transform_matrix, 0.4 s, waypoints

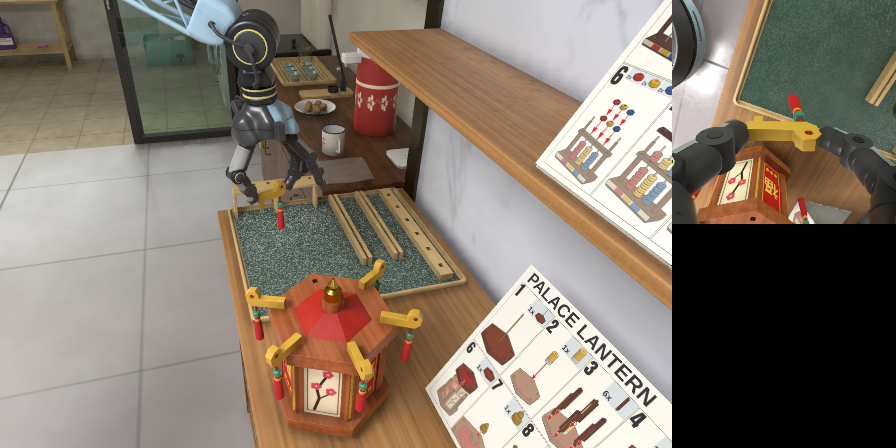R 679 -136 1048, 6 -3 -100, 99 -14 6, 57, tips 0 -42 176, 30 98 175, 0 38 178, -30 95 176. Base. Camera 174 -806 1533, 59 57 -57, 71 -70 3
matrix: 0.140 0.988 0.058 0.679 0.990 -0.139 -0.026 -0.136 -0.017 0.061 -0.998 1.048; gripper: 0.057; thumb: 0.000 -0.042 0.176; index: 0.030 0.098 0.175; middle: 0.000 0.038 0.178; ring: -0.030 0.095 0.176
base: 0.000 0.000 0.000

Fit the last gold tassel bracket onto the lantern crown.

matrix: -0.464 0.883 0.066 0.655 0.886 0.464 0.019 -0.214 -0.014 0.067 -0.998 1.062; gripper: 0.042; thumb: 0.000 -0.011 0.167; middle: 0.000 -0.005 0.162
